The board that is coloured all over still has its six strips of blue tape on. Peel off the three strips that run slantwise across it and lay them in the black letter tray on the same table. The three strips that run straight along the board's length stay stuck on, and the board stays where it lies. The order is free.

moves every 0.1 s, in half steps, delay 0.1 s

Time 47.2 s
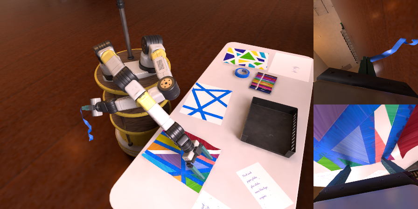C545 R550727361559573466550500586110e453633436 L363708464413536533505575434001e506657443

hold
hold
hold
hold
hold
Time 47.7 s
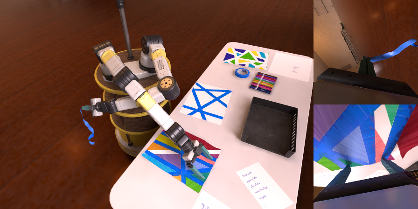C545 R550727361559573466550500586110e453633436 L363708464413536533505575434001e506657443

hold
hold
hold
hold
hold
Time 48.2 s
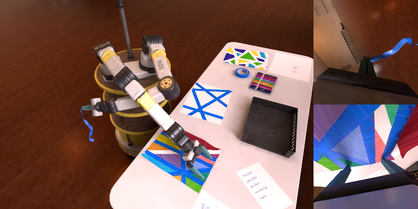C545 R550727361559573466550500586110e453633436 L363708464413536533505575434001e506657443

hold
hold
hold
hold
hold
